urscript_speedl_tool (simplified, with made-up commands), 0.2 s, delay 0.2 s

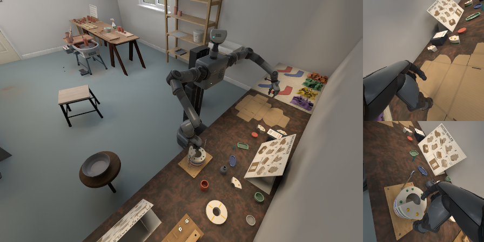R 117 903 616, -22 98 0, 97 22 -13, 39, tips 17 9 123, 27 84 125, 6 44 75, -13 41 67. L 1012 952 1335, 0 100 -5, -30 5 95, 31, tips 16 -14 123, 26 -78 125, 6 -44 75, -13 -40 66. Base. Camera 1859, 3 72 69, 100 -4 0

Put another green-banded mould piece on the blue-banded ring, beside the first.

right: speedl(in_tool([0.088, 0.226, -0.058, -0.14, -0.07, -0.07]), a=5)
right: rq_move(148)
right: set_thumb([0.000, 0.000, 0.000])
right: set_index([0.000, 0.000, 0.000])
right: set_middle([0.000, 0.000, 0.000])
right: set_ring([0.000, 0.000, 0.000])
left: speedl(in_tool([0.000, 0.000, 0.000, 0.00, 0.00, 0.00]), a=5)
left: rq_move(173)
left: set_thumb([0.000, 0.000, 0.000])
left: set_index([0.000, 0.000, 0.000])
left: set_middle([0.000, 0.000, 0.000])
left: set_ring([0.000, 0.000, 0.000])
set_base([0.000, 0.000, 0.00])
